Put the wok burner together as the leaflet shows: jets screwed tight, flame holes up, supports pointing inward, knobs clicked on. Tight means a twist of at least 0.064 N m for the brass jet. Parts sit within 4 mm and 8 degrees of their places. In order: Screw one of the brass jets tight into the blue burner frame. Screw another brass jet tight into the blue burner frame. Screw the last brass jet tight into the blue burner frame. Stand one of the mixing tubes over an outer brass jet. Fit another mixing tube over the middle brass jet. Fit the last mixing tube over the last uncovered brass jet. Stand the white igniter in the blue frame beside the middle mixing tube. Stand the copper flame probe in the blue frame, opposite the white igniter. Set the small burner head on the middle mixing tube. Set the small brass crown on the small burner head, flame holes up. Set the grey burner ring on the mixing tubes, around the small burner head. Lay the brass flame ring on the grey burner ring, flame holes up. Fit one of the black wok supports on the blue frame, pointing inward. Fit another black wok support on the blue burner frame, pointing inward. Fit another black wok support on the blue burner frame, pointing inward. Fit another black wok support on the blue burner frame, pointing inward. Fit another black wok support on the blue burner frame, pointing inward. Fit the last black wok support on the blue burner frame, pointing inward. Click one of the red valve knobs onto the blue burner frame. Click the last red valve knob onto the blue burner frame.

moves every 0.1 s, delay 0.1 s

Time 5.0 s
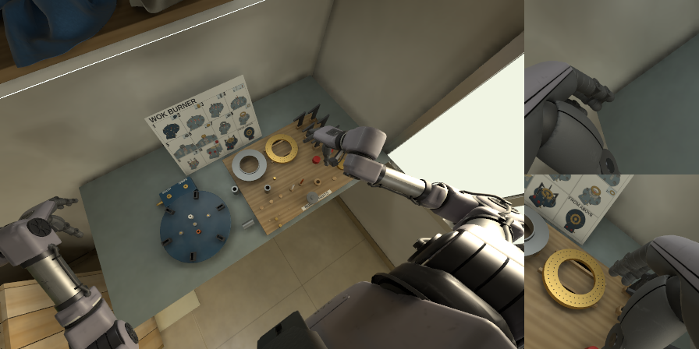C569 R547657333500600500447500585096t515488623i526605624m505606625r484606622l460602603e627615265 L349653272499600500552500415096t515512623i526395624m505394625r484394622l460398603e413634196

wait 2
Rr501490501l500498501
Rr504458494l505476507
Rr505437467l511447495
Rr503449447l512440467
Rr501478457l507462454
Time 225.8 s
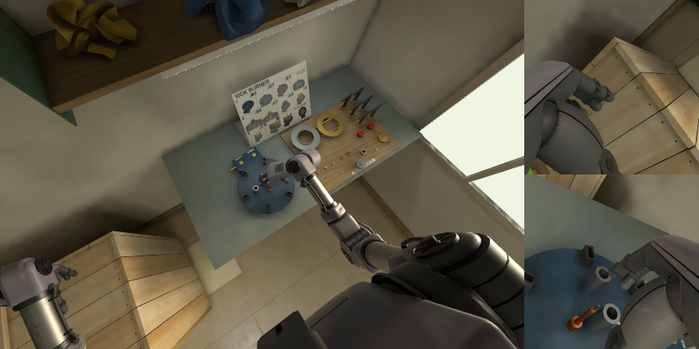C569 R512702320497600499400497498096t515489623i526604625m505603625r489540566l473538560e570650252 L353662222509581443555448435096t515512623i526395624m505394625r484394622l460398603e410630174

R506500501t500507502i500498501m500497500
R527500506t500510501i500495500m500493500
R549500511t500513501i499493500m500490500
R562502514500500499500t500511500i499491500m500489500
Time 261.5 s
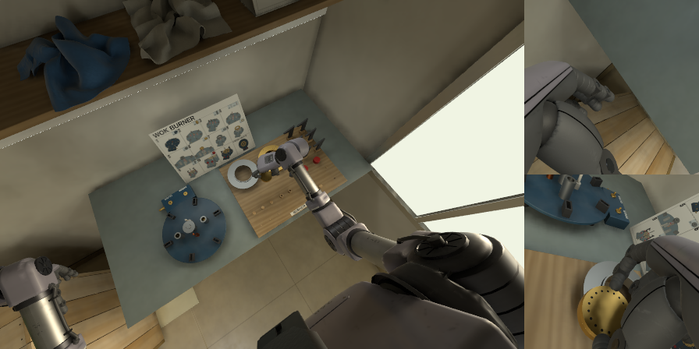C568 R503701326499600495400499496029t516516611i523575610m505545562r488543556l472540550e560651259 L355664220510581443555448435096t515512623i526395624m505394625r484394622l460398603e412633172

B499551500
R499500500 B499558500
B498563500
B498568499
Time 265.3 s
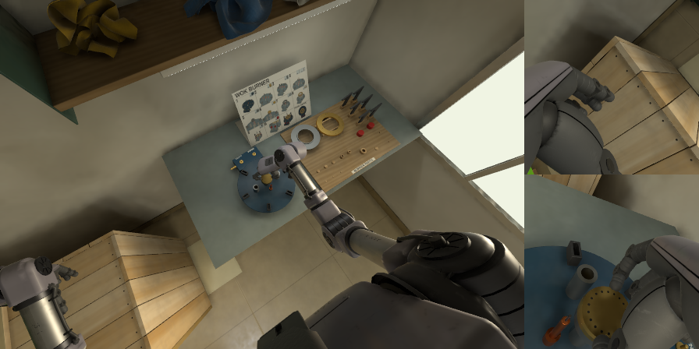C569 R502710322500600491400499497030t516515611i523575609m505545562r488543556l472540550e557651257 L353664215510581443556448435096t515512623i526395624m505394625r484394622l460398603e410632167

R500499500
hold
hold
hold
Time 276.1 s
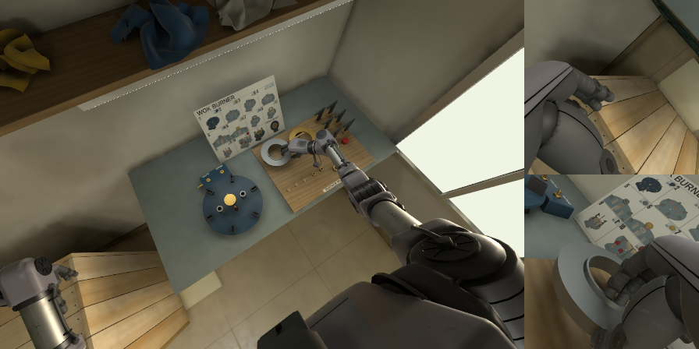C569 R537718361470595510410469530030t514524624i522568625m505568625r488543556l472540551e583638285 L359663221509581443555448435096t515512623i526395624m505394625r484394622l460398603e416632173

R477468465501499501500
R472469459
R471470459500498502500
R471470460
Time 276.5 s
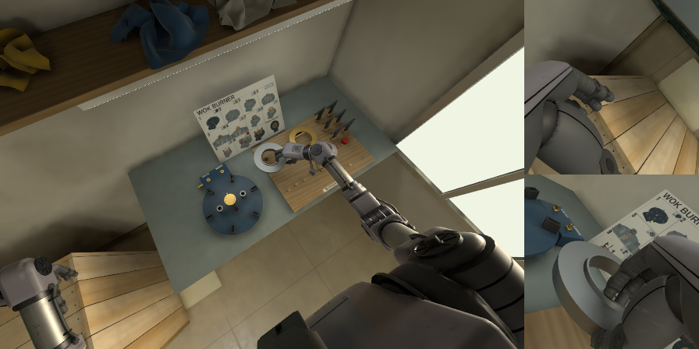C569 R527705346471595510409469529030t514524624i522568625m505568625r488543556l472540551e592645266 L359663221509581443555448435096t515512623i526395624m505394625r484394622l460398603e416632173

R472471461
R474473462501499501500
R477476466501498501500
R482481474
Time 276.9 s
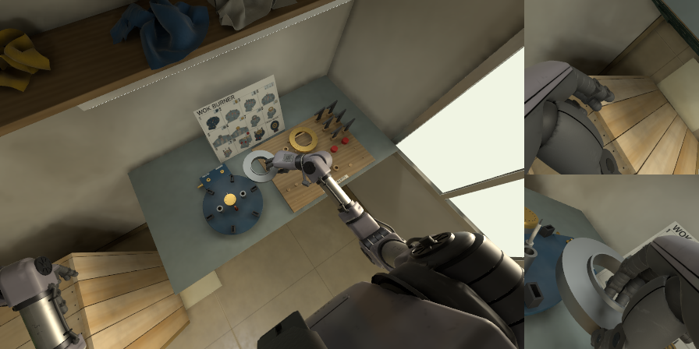C569 R516694329470595509409469527028t515524624i522568625m505568625r488543556l472540551e590649251 L359663221509581443555448435096t515512623i526395624m505394625r484394622l460398603e416632173

R486485481
R492491489
hold
hold
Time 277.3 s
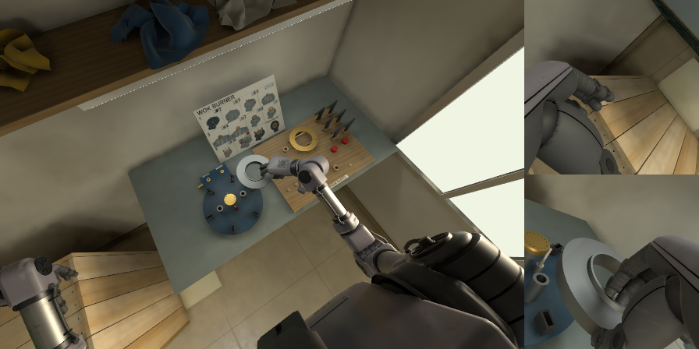C569 R511689322470595509409469526028t515524624i522568625m505568625r488543556l472540551e586651243 L359663221509581443555448435096t515512623i526395624m505394625r484394622l460398603e416632173

hold
hold
R500499500500500502500
B499504500
B497515500
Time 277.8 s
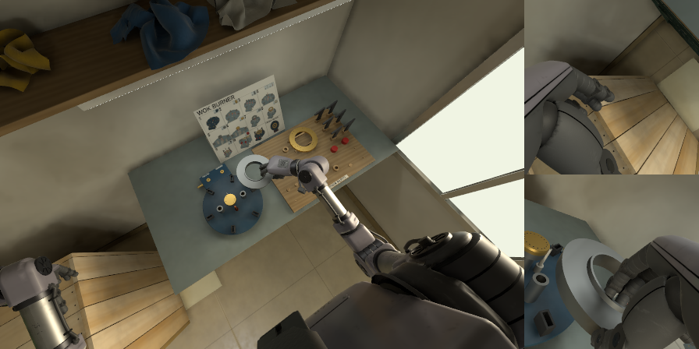C569 R511689323470595509409468526028t515524624i522568625m505568625r488543556l472540551e586651243 L359663221509581443555448435096t515512623i526395624m505394625r484394622l460398603e416632173

B493530500
B490545501
B488553501
R499499500 B488556501
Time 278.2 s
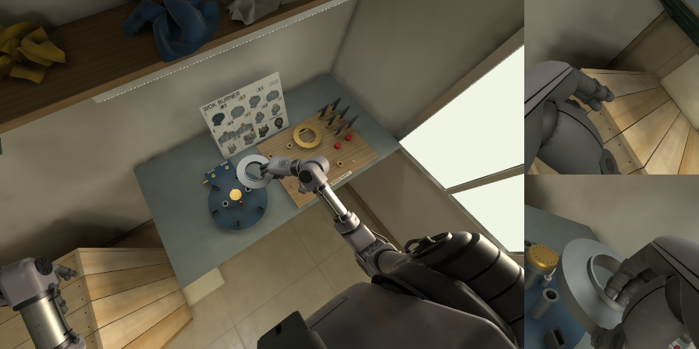C569 R506692322469595508409468525028t515524624i522568625m505568625r488543556l472540551e582653243 L356666218510581443556448436096t515512623i526395624m505394625r484394622l460398603e413634171

B488554501
B490546501
B493532500
B496515500
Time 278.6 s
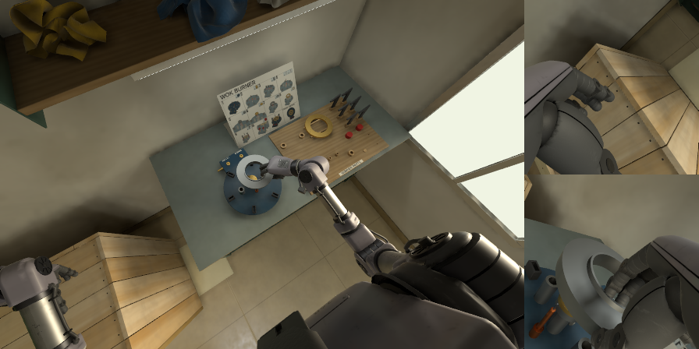C569 R504688319469595509409468527028t515524624i522568625m505568625r488543556l472540551e579649239 L352661217509581443555448435096t515512623i526395624m505394625r484394622l460398603e409630168

hold
hold
hold
hold
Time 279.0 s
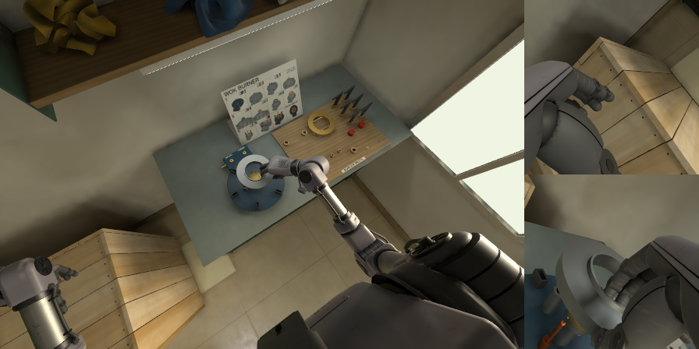C568 R506689325469595509409468526028t515524624i522568625m505568625r488543556l472540551e581651245 L354663223510581443555448435096t515512623i526395624m505394625r484394622l460398603e411632175

hold
R500510500502499499500
R499522500503498497500
R499529500503498496500
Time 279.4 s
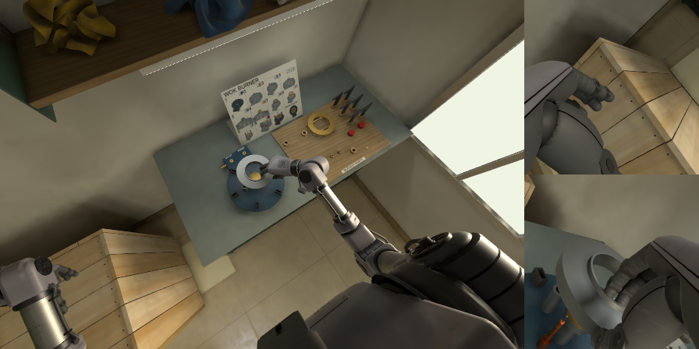C569 R511694326470595509409468526028t515524624i522568625m505567625r488543556l472540551e585654246 L359666224509581443555448435096t515512623i526395624m505394625r484394622l460398603e416635176

R499529500503498497500
R500524500
R500516500501500500500
R500506500
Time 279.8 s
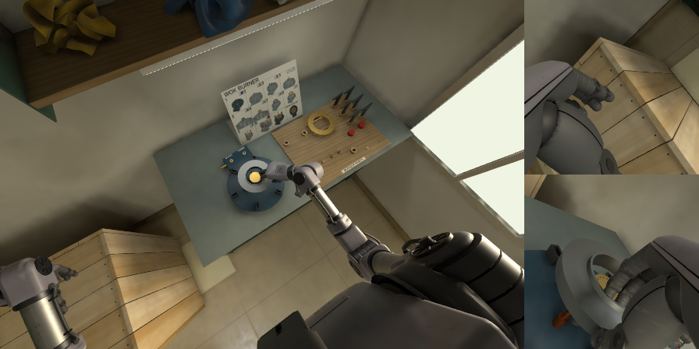C569 R511707326474596512407472522028t515524624i522568625m505568625r488543556l472540551e580655245 L359666224509581443555448435096t515512623i526395624m505394625r484394622l460398603e416635176

R500501500
Rt508543480i498475491m500477490
hold
hold
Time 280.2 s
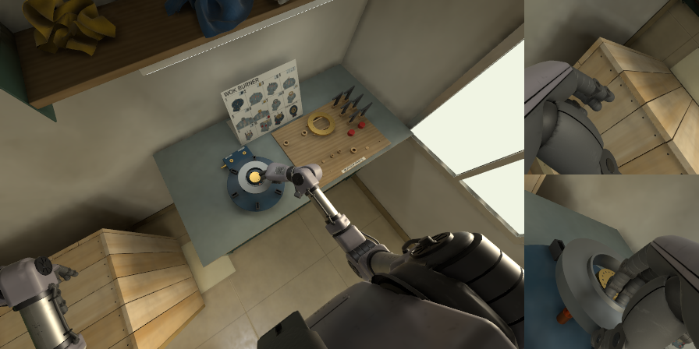C568 R506705325475596512406472522028t515524624i522568625m505568625r488543556l472540551e575652245 L354663223510581443555448435096t515512623i526395624m505394625r484394622l460398603e411632175

hold
hold
R501499501
hold
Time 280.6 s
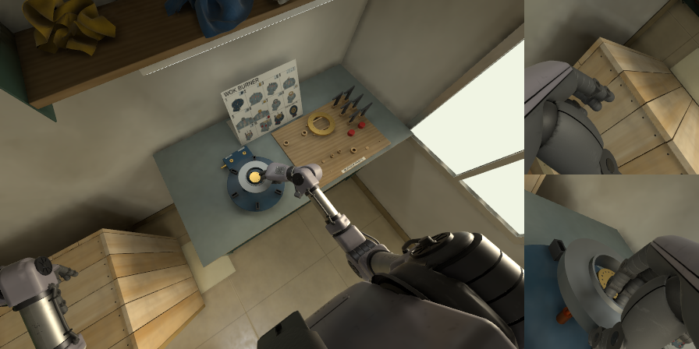C569 R511708326475596512407472522028t517524624i522568625m505567626r488543556l472540551e580655245 L359666224509581443555448435096t515512623i526395624m505394625r484394622l460398603e416635176

Rt504544480m500479490
hold
hold
R500499500501498501500
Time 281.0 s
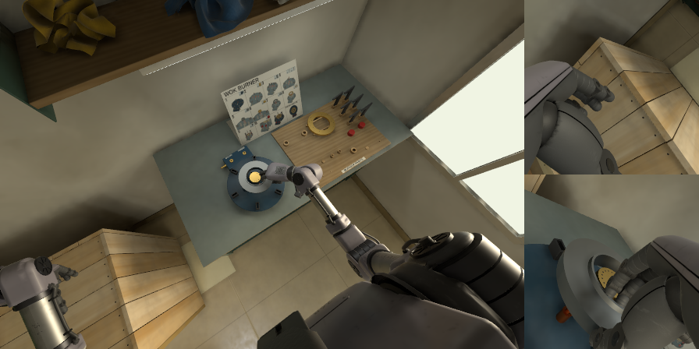C568 R506705325475596512406472522028t516524624i522568625m505567626r488543556l472540551e575652245 L354663223510581443555448435096t515512623i526395624m505394625r484394622l460398603e411632175

R500499501504496500500
R500500501504496500500
R499501500
R500503500
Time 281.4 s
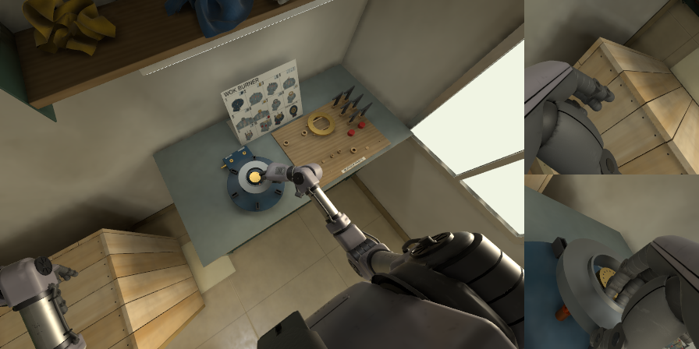C569 R511709326475596514405472517028t516524624i522568625m505567626r488543556l472540551e580655246 L359666224509581443555448435096t515512623i526395624m505394625r484394622l460398603e416635176

R500503501
R500504501
R500504500
R500505499
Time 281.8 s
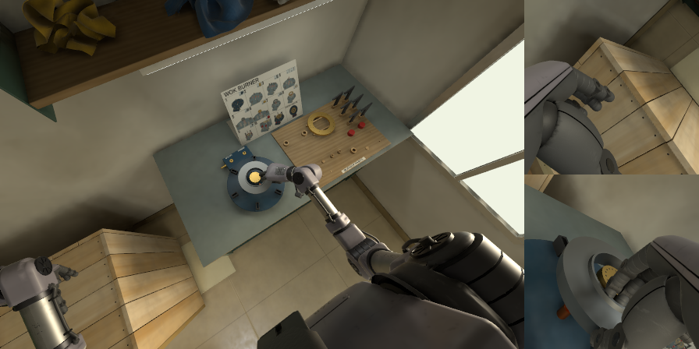C569 R511710326474595515406472517028t515524624i522567625m505567626r488543556l472540551e580655246 L359666224509581443555448435096t515512623i526395624m505394625r484394622l460398603e416635176

R500506499
R500498500
R500496500500500500500
hold
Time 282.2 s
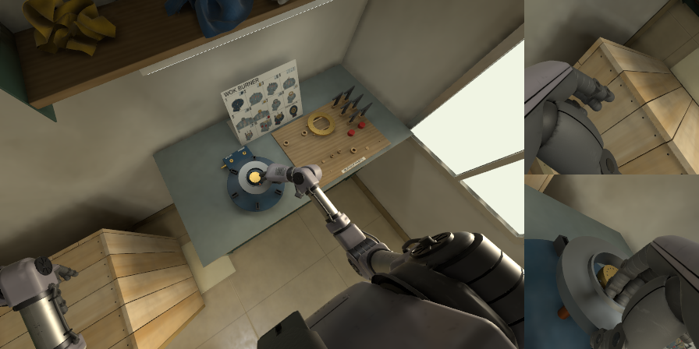C569 R511710326474595515406472517028t515523624i522567625m505566625r488543556l472540551e580655246 L359666224509581443555448435096t515512623i526395624m505394625r484394622l460398603e416635176

hold
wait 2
R500500500
R500501500t506545479i498477492
R500503500500500500500
